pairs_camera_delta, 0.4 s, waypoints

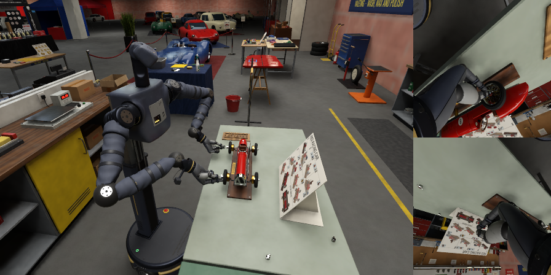R 62 193 1061, 99 5 -15, 7 71 70, 0, tips 14 39 124, 19 50 125, 6 43 71, -10 40 63, -21 39 57. L 108 65 1545, 98 7 -16, -1 -87 -49, 0, tips 15 -41 124, 17 -52 126, 6 -44 72, -10 -41 64, -21 -39 57. Base. Camera 892, -3 -87 -49

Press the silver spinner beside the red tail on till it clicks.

R: position x=+0 y=+0 z=+0 rotation rx=-0.1 ry=+0.1 rz=-0.2 thumb thumb_x=+0 thumb_y=+3 thumb_z=+0 index index_x=+0 index_y=+2 index_z=+0 middle middle_x=+0 middle_y=+0 middle_z=+0 ring ring_x=+0 ring_y=+0 ring_z=+1 little little_x=+0 little_y=+0 little_z=+0 | L: position x=+5 y=-1 z=-1 rotation rx=-0.2 ry=+0.2 rz=-0.4 thumb thumb_x=+1 thumb_y=-4 thumb_z=-2 index index_x=+1 index_y=+4 index_z=-1 middle middle_x=+0 middle_y=+0 middle_z=-3 ring ring_x=-1 ring_y=-1 ring_z=-3 little little_x=+0 little_y=-1 little_z=-2 | base forward=+0 left=+0 turn_left=-0.1
